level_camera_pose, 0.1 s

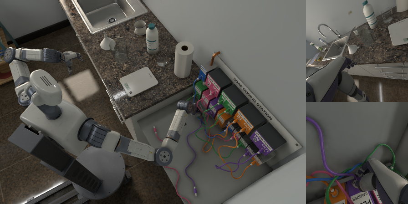R 284 1329 658, 92 37 -9, -28 81 51, 0, tips 15 37 125, 16 57 126, 6 43 75, -10 40 66, -22 39 60. L -527 1104 903, 0 100 0, -46 0 -89, 96, tips 15 12 123, 21 -106 124, 4 -106 125, -13 -107 122, -28 -104 102. Base. Camera 1375, -4 87 50, 100 4 0
R571832414592537491472581551000t500500500i500500500m500500500r500500500l500500500 L368776476500600500454500411096t500500500i500500500m500500500r500500500l500500500 B500500500

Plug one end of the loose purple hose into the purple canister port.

R571832415593537491472581551000t500507498i501495499r500500499l501500499
